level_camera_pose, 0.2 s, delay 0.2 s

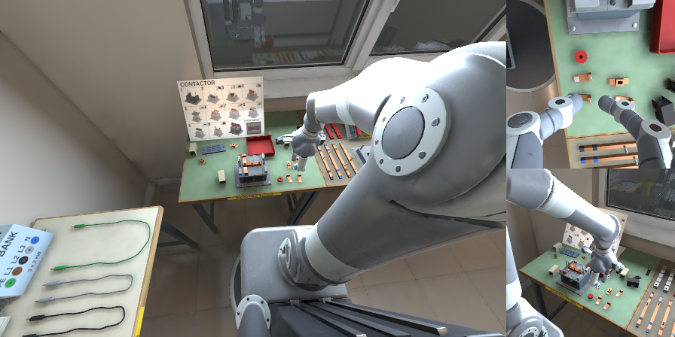R 177 573 424, -6 100 6, 0 -6 100, 20, tips 0 -23 176, 30 124 157, 0 20 178, -30 125 157. Base. Head -3 56. Camera 703, 0 83 56, 100 0 0
R544643356494600506500494600020t500500500i500500500m500500500r500500500 B500500500 E500500

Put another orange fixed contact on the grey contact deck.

R556657358500600505503495600020
